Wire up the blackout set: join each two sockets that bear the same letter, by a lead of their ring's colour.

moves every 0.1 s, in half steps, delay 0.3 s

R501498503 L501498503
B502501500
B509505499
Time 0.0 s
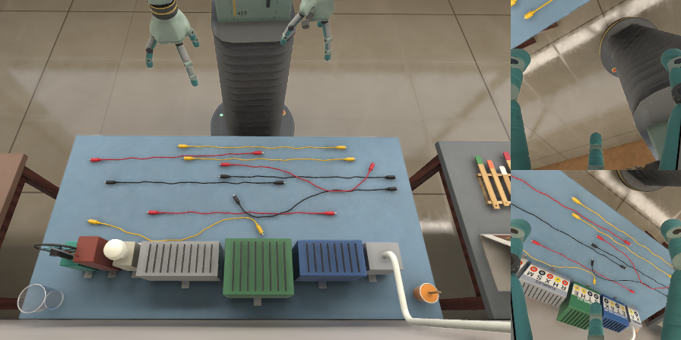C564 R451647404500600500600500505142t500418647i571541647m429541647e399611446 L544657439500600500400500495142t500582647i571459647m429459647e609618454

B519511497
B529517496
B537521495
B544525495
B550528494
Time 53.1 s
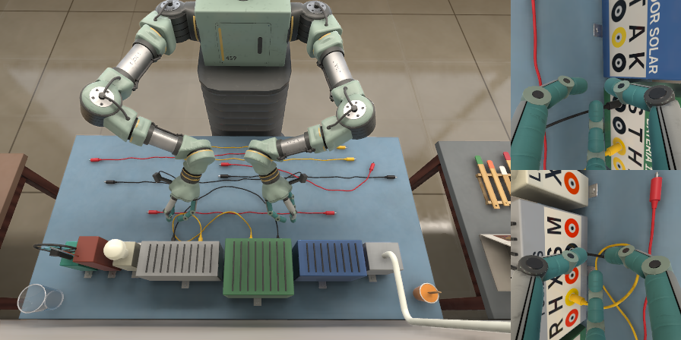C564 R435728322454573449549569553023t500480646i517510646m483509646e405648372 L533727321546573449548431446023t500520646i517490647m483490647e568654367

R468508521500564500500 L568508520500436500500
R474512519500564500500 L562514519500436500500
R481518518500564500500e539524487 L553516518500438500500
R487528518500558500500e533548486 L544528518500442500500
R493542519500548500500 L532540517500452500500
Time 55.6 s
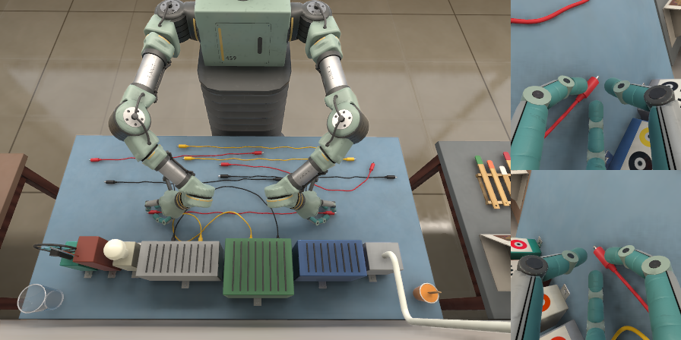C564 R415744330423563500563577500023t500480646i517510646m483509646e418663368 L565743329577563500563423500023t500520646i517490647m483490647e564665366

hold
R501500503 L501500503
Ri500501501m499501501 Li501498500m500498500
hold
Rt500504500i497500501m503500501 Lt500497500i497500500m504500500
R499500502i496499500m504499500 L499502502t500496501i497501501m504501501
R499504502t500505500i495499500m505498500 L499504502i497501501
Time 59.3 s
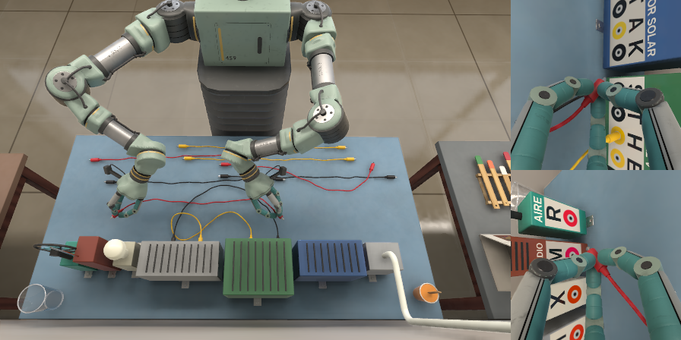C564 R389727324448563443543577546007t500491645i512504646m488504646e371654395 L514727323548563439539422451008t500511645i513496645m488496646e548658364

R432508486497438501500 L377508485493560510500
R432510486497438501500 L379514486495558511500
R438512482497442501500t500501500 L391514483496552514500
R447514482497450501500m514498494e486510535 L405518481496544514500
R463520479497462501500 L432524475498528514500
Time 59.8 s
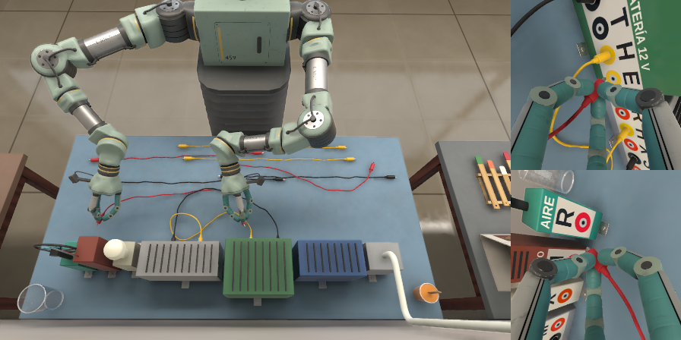C564 R375729320478563425517578560007t500491645i512504646m488504646e356656417 L485729319513562422518421441008t500511645i513496645m488496646e543666365

R477524474498476499500i487497493 L457528474498516514500
R490520473498488499500 L481524474
R499512478i486497493 L496516480
R505504489 L502506490
Rm514498493
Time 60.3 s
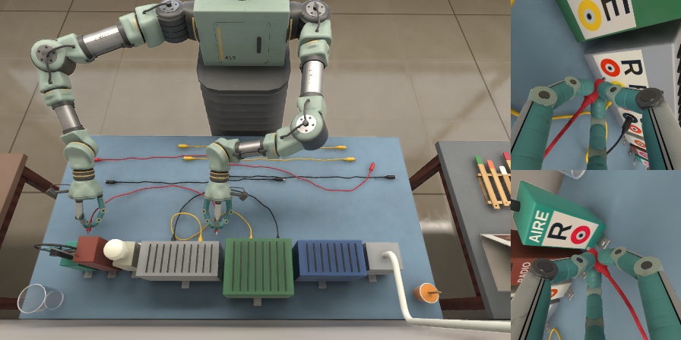C564 R366734315499562421501579562007t500491645i512504646m488504646e355659419 L470735314491560421512422439008t500511645i512496645m488496646e540672366

L502496501m512503494
hold
hold
hold
hold
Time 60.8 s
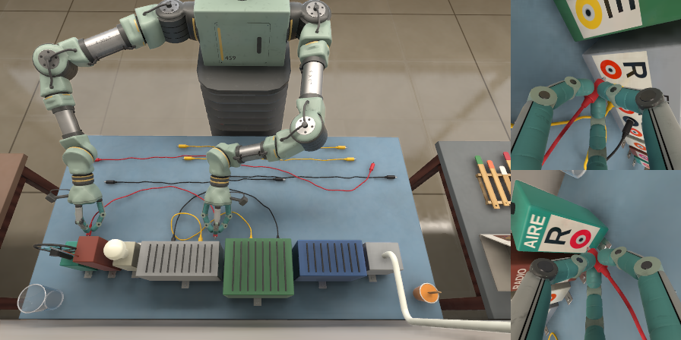C564 R367735313499561421500579561007t500491645i512504646m488504646e356660418 L470736312490560421513422439008t500511645i512496645m488496646e540672366

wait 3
R505500494497498501500 L502500496
R507502485496498500500 L498504490498500499500
R508504477 L497504483
R506500477i486498493 L498502479t500498499m512502494
R504498478 L501498478
R503496484 L504496482
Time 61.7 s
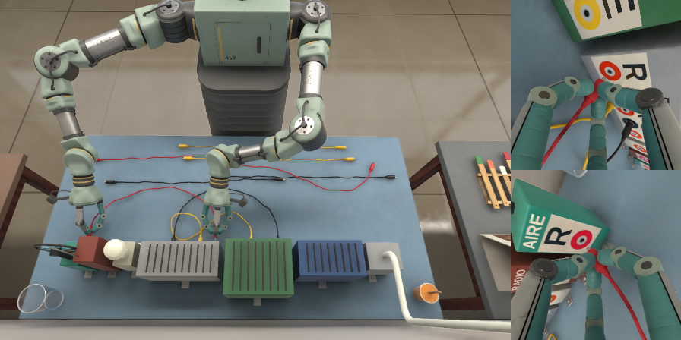C564 R367736311500560420500580560007t500491645i512504646m488504646e357661416 L469737310490560420512421440008t500511645i512496645m488496646e539673366

R502494486 L502496486
R503494488 L503496488
R502496490i486497493 L502496490
R502496490 L504496491
R503496488 L505496489
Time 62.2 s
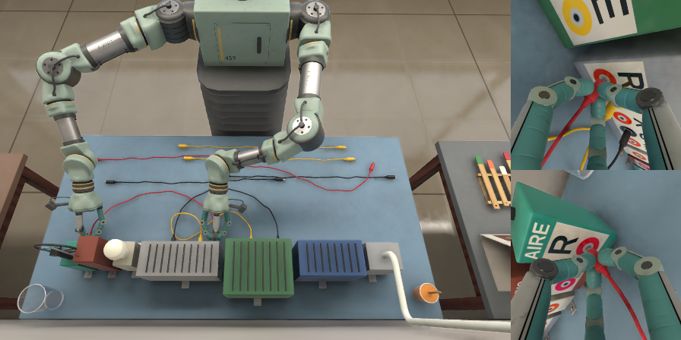C564 R368737307500560420500580560007t500491645i512505646m488504646e359662412 L469737306490560420512421440008t500511645i512496645m488496645e538673366

R503494488t500499500 L506496487
hold
hold
R503496493t500503498i489496495m511495495 L505496494497500501500
Lm511504495
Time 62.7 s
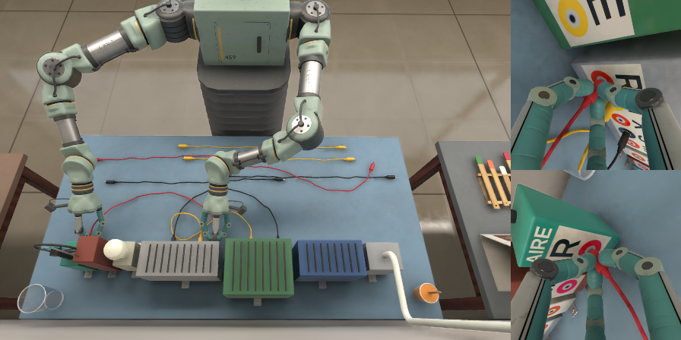C564 R367736306500560420500580560007t500491644i512505646m488505646e360661411 L469737305490560421512421439008t500510645i512495645m488495645e538673367

Lt500496497i490503495
hold
Rt500503498i487494493m514494492 L505498494t500495498i488505494m513505494
R502496486t500507497i482491490m519491489 L505498489t500493497i483508490m518508490
R502496481t500507496i482491489m519491488 L505500485i482508489m518509489
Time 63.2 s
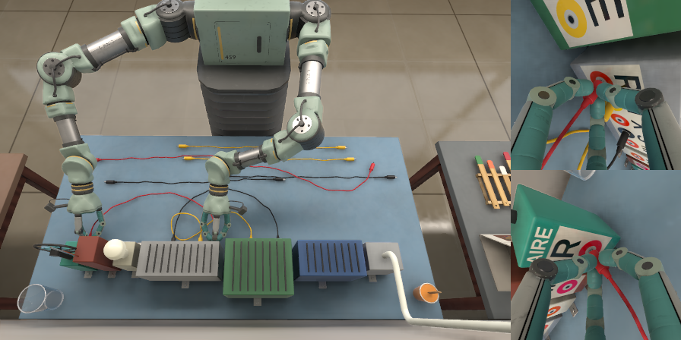C564 R368736306500560420500580560007t500493643i512505646m488505646e360661411 L469736305489559420512421440007t500508643i513495645m488495645e538673367

R504496478i481491489m519491489 L505498480i481508489m518509489
R505494476t500505497 L506498478
R505496476t500504498 L507498479m519508489
R505494476t500505497 L507498481
L508498482
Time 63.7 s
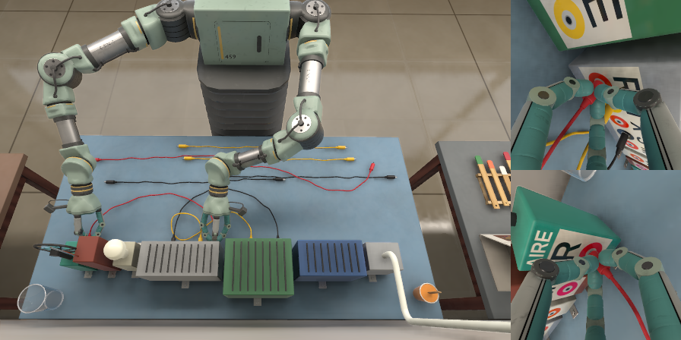C564 R367737305500560420500580560005t500495642i512505645m489505645e361661409 L469736304489559420512421440005t500507643i512495645m488495645e537673367

Ri482491489 L508498482
R504496482
Lt500496498i482508490
Lm519508489
hold
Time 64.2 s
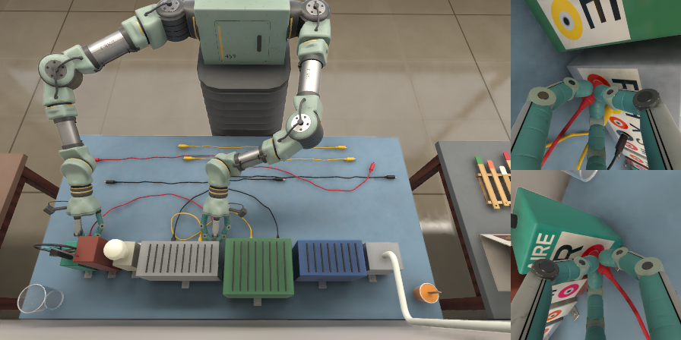C564 R367737304500561420500580561005t500495642i512506645m489505645e362661408 L469737303489560421512421439005t500506643i512494645m489495645e537673367

hold
L506500483t500497498
R504494491 L504500491
R503494503 L503500503
R502496510 L502498510t500494497m518509490
L502498510i483508490
Rm518492490 Lt500493496m518507490
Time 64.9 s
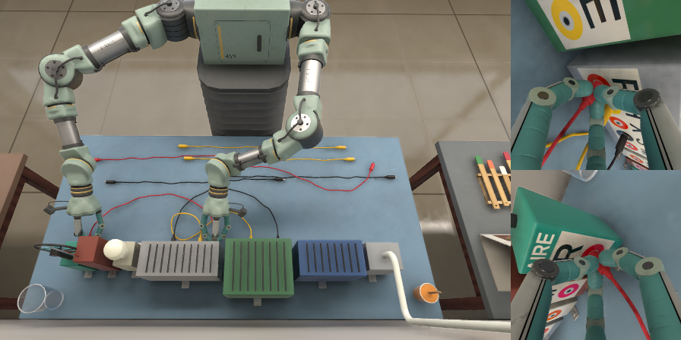C564 R367737304500560420500580560005t500495642i512505645m489505645e361661408 L469737303489559420512421440005t500506643i512495645m489495645e537673367

Rt500507496i482493490m518493490
Li483506491
Lt500492495
R503494503t500503498i490496495m509496495 Lt500496498i491503496m509503496
Rt500499500i499500500m501500500 Lt500499500i500500499m501500500
Rt500498500i501501500m499501500 Lt500501500i501499500m499499500
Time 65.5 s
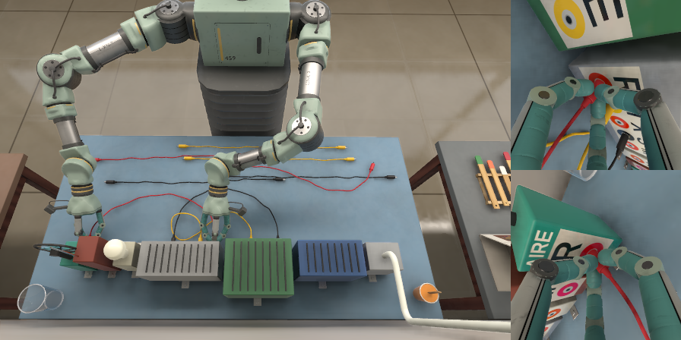C564 R367737304500560420500580560005t500494643i512504645m489504645e360661410 L469737304490559420513421440005t500507643i512496645m488496645e538673367

Rt500498500i502501500m498501500 Lt500502500i502498500m498498500
Rt500497500i503502499m497502499 Lt500504499i503498499m497498499
Rt500496500 Li502498500
Lt500502500i501499500
Rt500494502i501502501m498502501 Lt500504502i500498501m499498501
R501496507t500494503i500502501m498503501 L502494505t500506502i501498501m499497501
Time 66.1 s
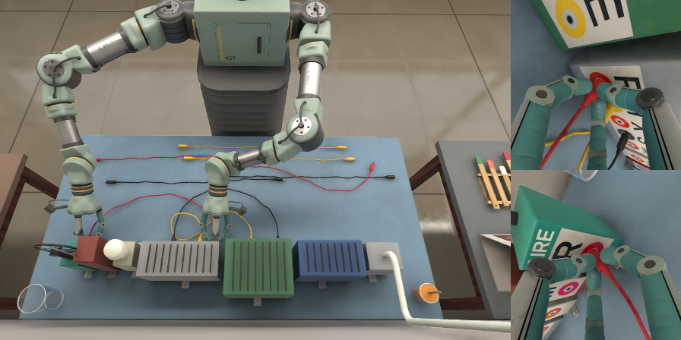C564 R368736305500560420500580560012t500490643i516506645m486506645e360661411 L469737304490559420513421440013t500511644i515494645m485495645e538673367

R502494514t500494503i500502501 L502494514t500506502i501498501m499497501e494494499
R504490530t500496502m499502501 L503488528501500498500i501498501
R504484548503500499500 L503484546503502499500t500502501m499498501
R512478565504504500500i500501500 L515476559504498495500
R531472576509512500500t500499500 L535472569508488493500
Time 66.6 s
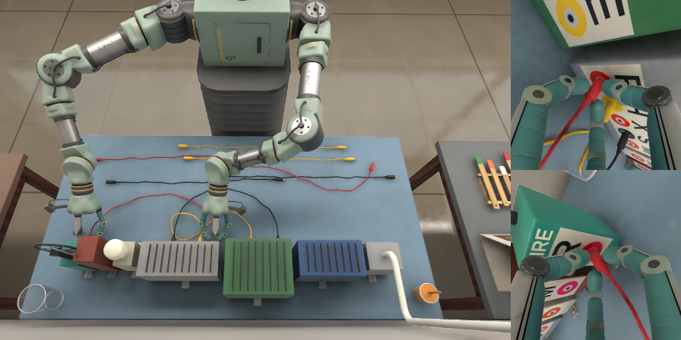C564 R367736306500560420500580560021t500482646i517509646m483509646e359661413 L469737305490559420512421440021t500518646i517492646m484492646e538672366

R558470579512520499500 L562472570511472490500
R586474577513530500500 L591474566513458491500e518476495
R602478571512536499500 L611478560515448491500e518474495
R610480563512540499500 L621480553514440493500e522468495
R611482560510540498500 L623484550513438495500e518460495
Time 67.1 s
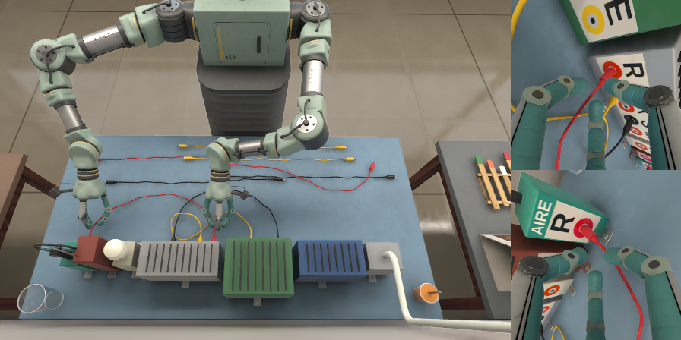C564 R373732320494564423505577564023t500480646i517510646m483510647e354657422 L475732319499563423514424437023t500519646i517491647m483490647e542668365

R611484555508540497500 L624486546511436496500e520456496
R612488553507542499500 L625488544511434496500
R611488551505542498500 L623488543510432498500
R612490549505542498500 L624490541509432500500
R610492548505542498500e606496379 L625492540506434501500
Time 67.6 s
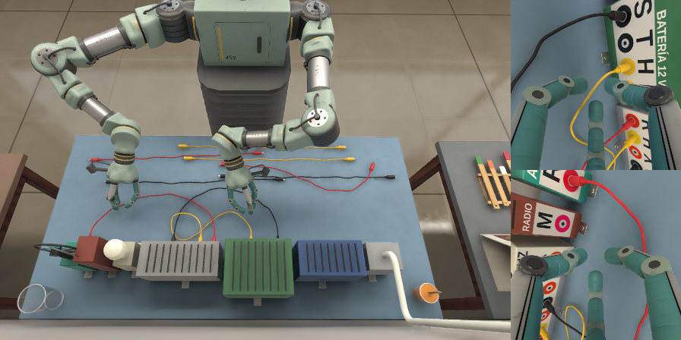C564 R396729334474570433526572565024t500480646i517510646m483509647e361657408 L502729330533570436538428441023t500519646i517491647m483490647e548659364

R610492548503542499500e625482377 L625492540506434501500
R608492547503540499500e641470384 L623494539504432500500e531480503
R608494547502540501500 L621496538504432502500
R606496547502542501500 L622496536502432501500
R605498548500542500500 L622496536501434503500
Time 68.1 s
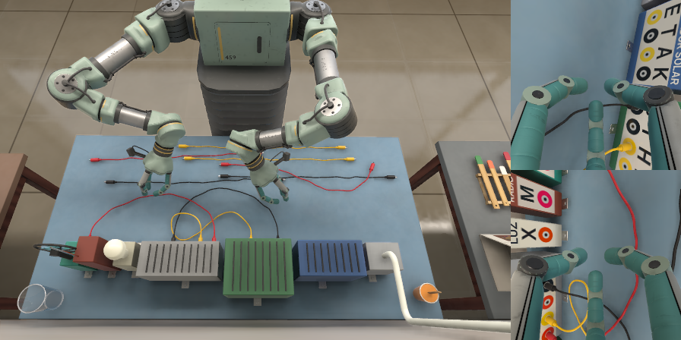C564 R419728345457573446546569556024t500480646i517510646m483509647e384655383 L529728339558573463562431462023t500519646i517491647m483490647e557649365

R605498548500542500500 L622498536500434500500
R605500548501540498500 L619502537500434500500
R604502547501540498500 L619502537500434500500
R604504547501540498500e636492486 L619504537500434500500e587508531
R602506547500540500500e628500495 L619504537500436500500e599522539
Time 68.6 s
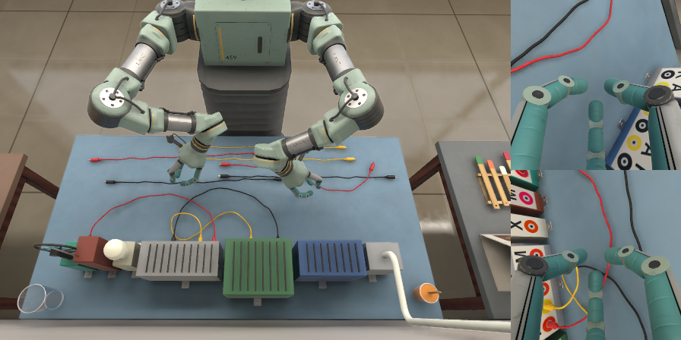C564 R441727355443573462561569540024t500480646i517510646m483509647e421645367 L556728348568574496573432497023t500519646i517491647m483490647e572644368

R603508549500540500500e620508502 L621508538501436498500e599530543
R601510548500540500500 L620510540502436501500e597534549
R601514548501538498500 L619514539501436498500e586540548
R597522549501538498500 L615520542500436500500
R587528546501534498500 L603526539501444498500
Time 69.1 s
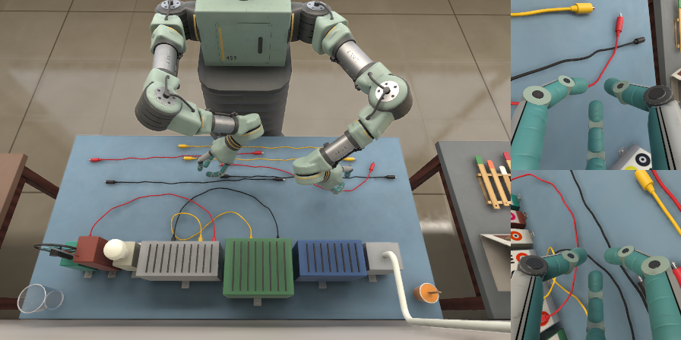C564 R464729366434573480570569520024t500480646i517510646m483509647e450644366 L582730356561574529566432532023t500519646i517491647m483490647e593647377

R569534542500528500500e564550514 L585534535500454500500e551544539
R547536532501518498500e536560508 L557536528500468500500e532548526
R523534522501510498500e514554502 L529532518e518542517
R506524511e504536502 L508522510e502528501
R498512505 Le498516499
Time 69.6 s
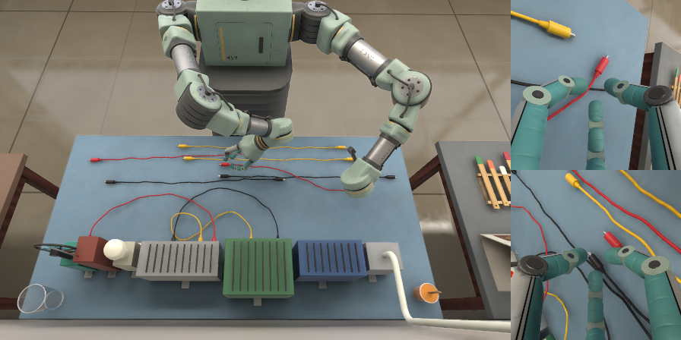C564 R483735376431573498573569502024t500480646i517510646m483509647e468652369 L604736365543574552547432556023t500519646i517491647m483490647e608655387

R497502503498500499500
hold
L499496502
R499498502
hold
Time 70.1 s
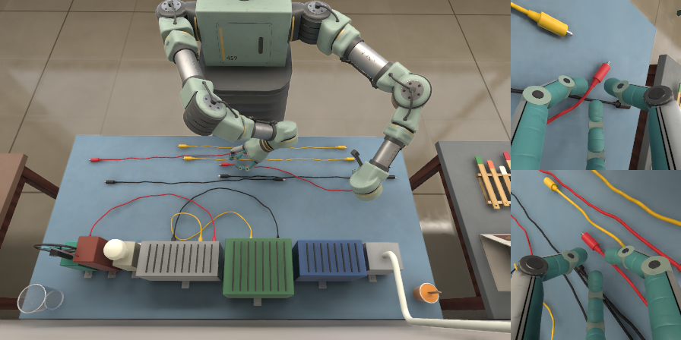C564 R485739378432573500573568500024t500480646i517510646m483509647e468656369 L607740367540574554544432559023t500519646i517491647m483490647e609658388

hold
R493500501 L495496502
hold
L495496502
hold
L497496501
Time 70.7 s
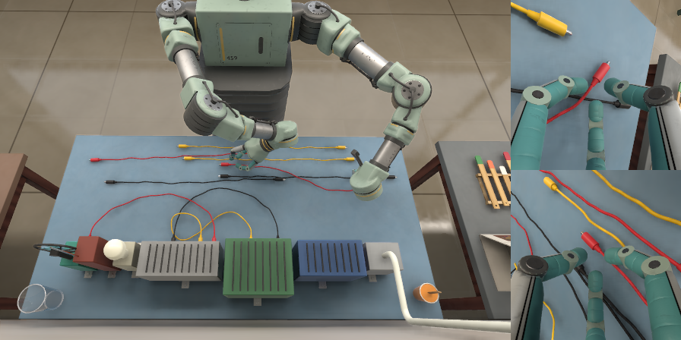C564 R485739378432573500573568499024t500480646i517510646m483509647e468656369 L607740366541574554544432559023t500519646i517491647m483490647e609658388

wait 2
R493498501 L502496505501498498500
R486498502 L506496511
R473500501500500504500 L515498520504492495500
R464504501499500511500e490514498 L521500525510486493500
R462508500501500518500e502528501 L523504526515478491500
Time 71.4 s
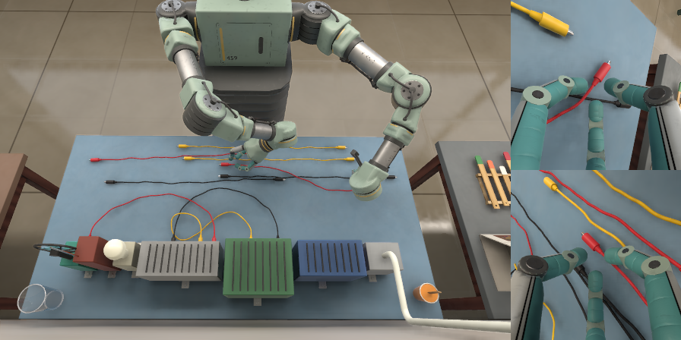C564 R484739378432573500573568499024t500480646i517510646m483509647e467656369 L607740367541573555544432559023t500519646i517491647m483490647e609658388

R467512500502500521500e507536503 L520508523516476490500
R474520499501500518500e511536505 L516518518516480490500e481544489
R479524502499500511500e503540503 L513524515510486492500
R488524503e495540502 L508524512
R492520503499500502500e488540501 L503520508501496498500
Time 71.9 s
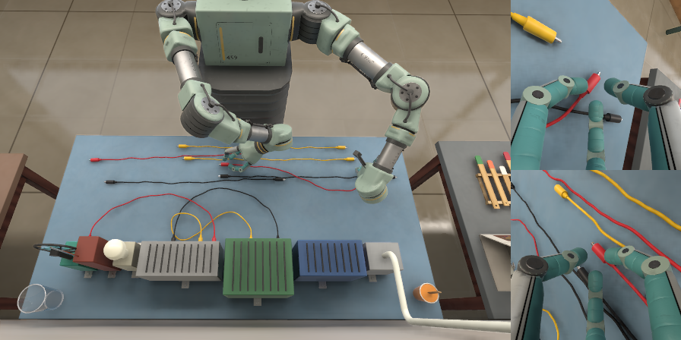C564 R477741378425566500566575500024t500480646i517510646m483509647e467660369 L611741371537566565533425557023t500519646i517491647m483490647e608661387

R497510503 L498508504
hold
Lm500499500
R497500501m500501500 Li501498500
Ri501502501 Lm500498500
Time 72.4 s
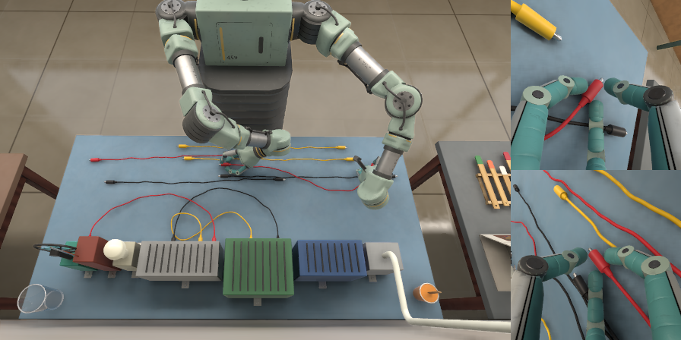C564 R476745378422563500563578500023t500480646i517509646m483509647e465666369 L613745373535563570528422556022t500519646i517491646m483491647e606666387

hold
Rt500505500i496499501m504499500 L498498504t500496500i497500501m505501500
R497504503 L498500504i497501501
R497506503t500505500i495499500m504498500 L498504504t500496500i496501500
R497506503t500505500i494498500m504498500 L498504504t500496500i495501500m505502500
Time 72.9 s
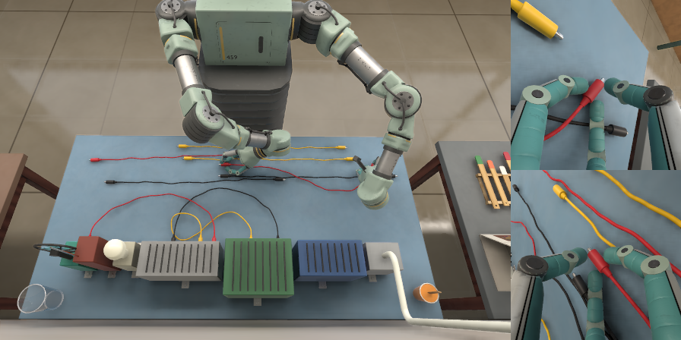C564 R476746378422563500563578500023t500480646i517509646m483509646e465666369 L613746373535563569528422556022t500519646i517491646m483492646e606666387

R497506501t500505500i494499500m502501500 L498504504t500496500i495501500m505501500
Rt500502499i496500498m503501499 Lt500496500i500498500m501498500
R497502501t500505498i491498496m509498497 Lt500497499i495500498m506500498
R497492501t500508496i486497494m513496495 L498492504t500495497i490502496m511503495
R497480501t500508496i486496493m513496494 L498480504t500492496i487504494m514505493
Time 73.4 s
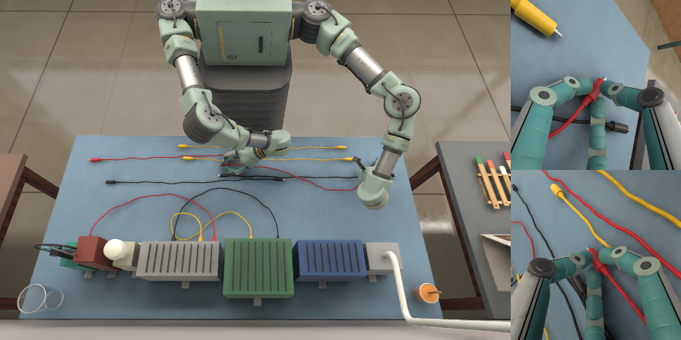C564 R476746378422563500563578500010t500489647i513503647m486504646e466667370 L612746373535563569528422557011t500512646i513496647m487496647e606667387

R499466502 L497466501
R503462503 L496460500
R503470503i487496494 L496468500
hold
hold
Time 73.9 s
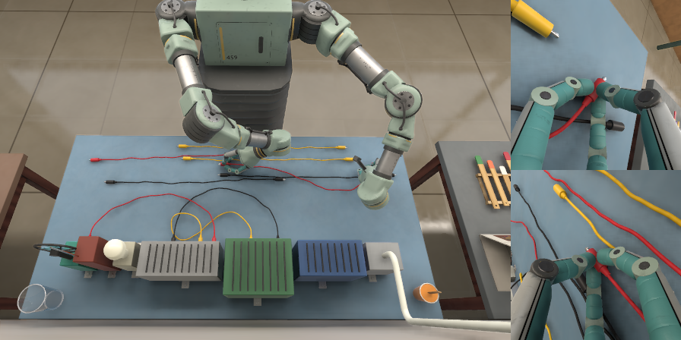C564 R476743377422563500563578500007t500491645i512503646m488504646e466663369 L613743373535563570528422556007t500509645i512496646m488496646e607664387

hold
hold
R496484498 L496482498500502500500
R492470494500496500500 L494468495500506500500
R474454484500488500500 L481452485500520500500
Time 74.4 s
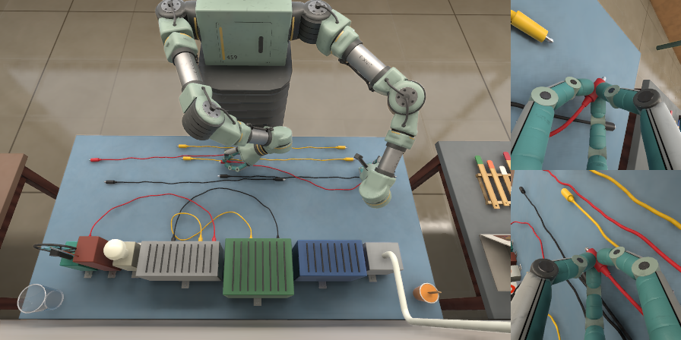C564 R476741378422563500563578500007t500491645i512503647m488504646e466661369 L612741372535563570528422556007t500509645i512496646m488496646e607662387

R453450472500480500500e454464485 L465450475500536500500
R433456463500472500500 L447454467500554500500
R422464458500466500500m512496494 L435462464500562500500
R420472459500464500500 L429472463500568500500
R422478460500462500500 L424478465500568500500
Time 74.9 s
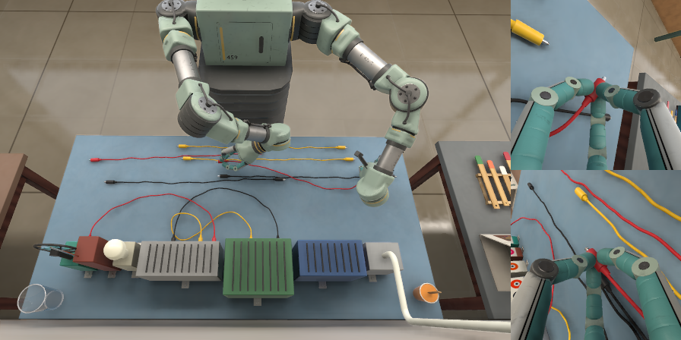C564 R472734374423563494563578504007t500491645i512503647m488504646e459654367 L609734369544563564536422552007t500509645i512496646m488496646e605656385

R427484462500464500500e411498492 L418484467500568500500
R429486463499462502500e405508496 L413486469500568500500e450502466
R429488463499464502500 L407488468500568500500e447510467
R431492464500464500500 L400492469500568500500
R433492465500464500500i486496493 L393490471500566500500
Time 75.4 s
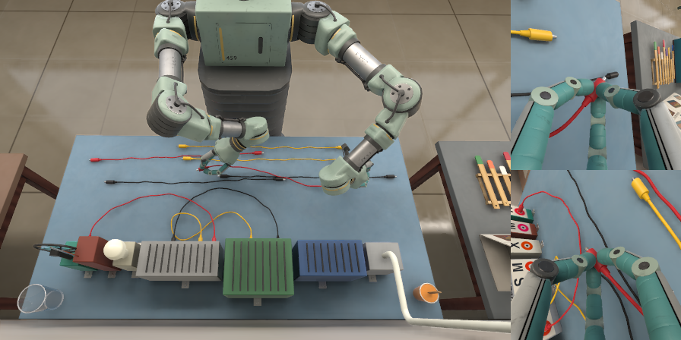C564 R455729364427563474560577522007t500491645i512503647m488504646e441651365 L594729360570563535556422528007t500509645i512496646m488496646e596652378

R435492464500464500500 L388490471500566500500
R437496465500464500500e390522524 L383494473500566500500e427514467
R441496466498464499500e381532534 L378496473499566502500e427518473
R445498466498464499500e374552545 L372498472497564501500e419512470
R447498467500464500500e363578563 L369496473497562501500e417514475
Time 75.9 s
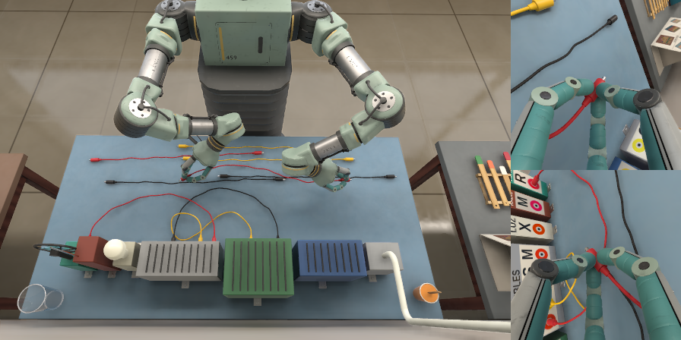C564 R441727355437563455551577537007t500491645i512503647m488504646e417655367 L572727351578563496563422497007t500509645i512496646m488496646e582654371

R447498467500466500500e366590577 L365498473496560500500
R446500469499466502500 L362500474497560503500
R449498468497468501500 L360500473495558502500
R453498468497466501500 L359500473494556504500e431536493
R456498467497466501500 L359502473494554504500e426528494
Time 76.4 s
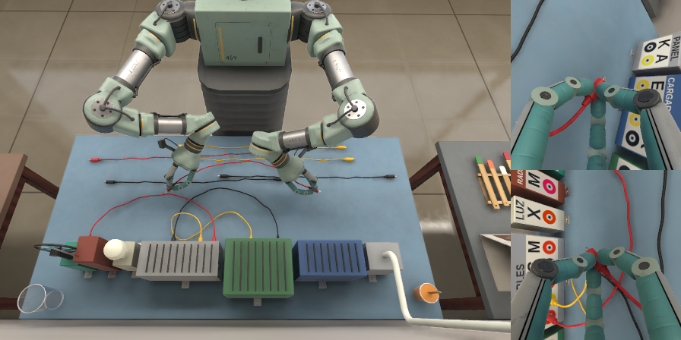C564 R430728346451564441540577550007t500491645i512503647m488504646e390668380 L544727344567563460555422469007t500509645i512496646m488496646e564657366

R459500466497466501500 L359502473495552506500e436538499
R460502466499468502500 L356504474495552506500e446552504
R463500465500468500500 L356504474494550508500
R465502466500468500500 L357504472493550510500
R465502466498468499500 L358504470493548510500e458566514
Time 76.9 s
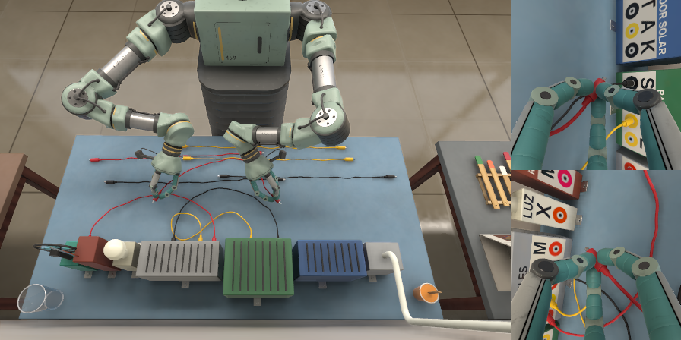C564 R419729338467563430527578557007t500491645i512503647m488504646e372670395 L511728336543562435540422452007t500509645i512496646m488496646e548664365

R465504466498468499500 L358506470494548513500e454552514
R466506464498470499500 L356508469494546513500
R467506461500470500500 L359508466495544515500
R468508459500472500500 L363510463497542516500
R472510456500474500500 L380512460497536516500
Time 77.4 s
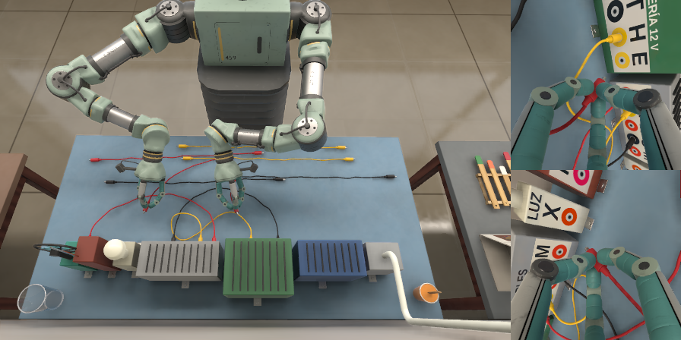C564 R411730330484563424513578561007t500491645i512503647m488504646e363665406 L479730329513561422527422443007t500509645i512496646m488496646e537676367

R477512454498478499500 L399514456499528517500
R488516450 L437516451499516517500
R495516449 L469518448500506515500
R502514457500498500500 L495516458
R503508470 L504510471500498504500
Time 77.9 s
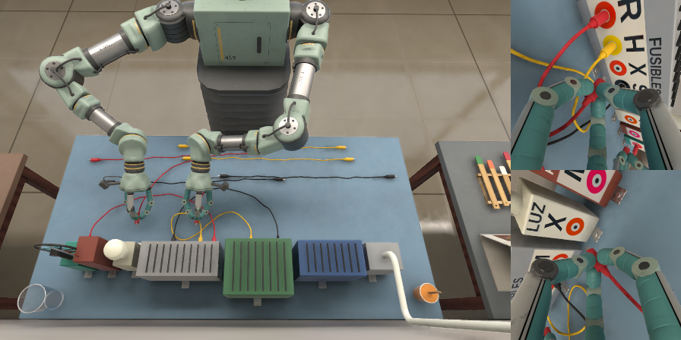C564 R405733320499563422501578563007t500491645i512503647m488504646e361664410 L450733320485559421519423439007t500509645i512496646m488496646e526677370

R502502486 L504502486
hold
hold
R503496503
hold
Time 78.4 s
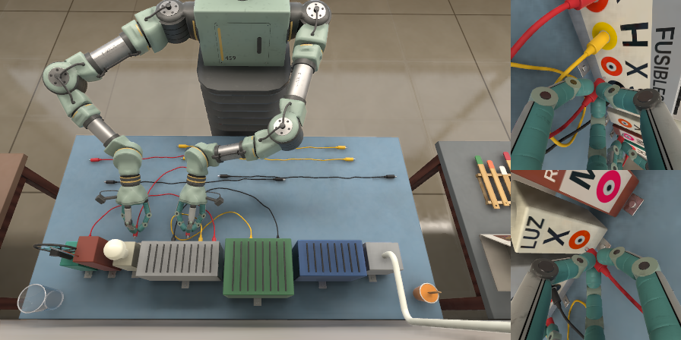C564 R404736312500562422500578562007t500491645i512503647m488504646e364665405 L448736313482558421523424439007t500509645i512496646m488496646e524679370

hold
hold
R505496504 L505498502
R507496503 L507498503
Ri486495492
Rm512497494
